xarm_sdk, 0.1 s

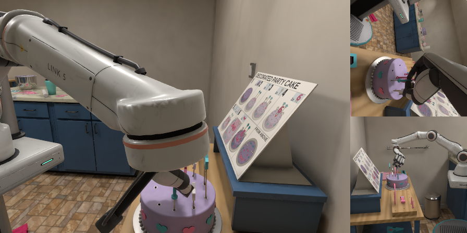R 704 30 1031, 28 53 -80, -83 56 8, 0, tips 24 52 154, 26 78 157, 9 62 100, -14 58 89, -31 56 80. Camera 827 -350 1306, -32 91 -28, 94 33 2
arm.set_servo_cartesian([703.7, 29.6, 1031.3, 174.2, 36.6, -127.6])
arm.set_gripper_position(0)
arm.move_thumb(24.5, 52.2, 154.4)
arm.move_index(26.0, 78.1, 157.0)
arm.move_middle(9.5, 61.8, 100.2)
arm.move_ring(-13.8, 57.6, 88.8)
arm.move_little(-30.6, 55.9, 80.4)

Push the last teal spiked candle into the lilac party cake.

arm.set_servo_cartesian([703.7, 33.4, 1028.4, 174.3, 36.5, -127.6])
arm.set_gripper_position(2)
arm.move_thumb(24.9, 53.5, 154.3)
arm.move_index(26.1, 76.2, 156.7)
arm.move_middle(9.4, 61.7, 100.1)
arm.move_ring(-14.6, 57.8, 89.1)
arm.move_little(-30.3, 56.0, 80.3)
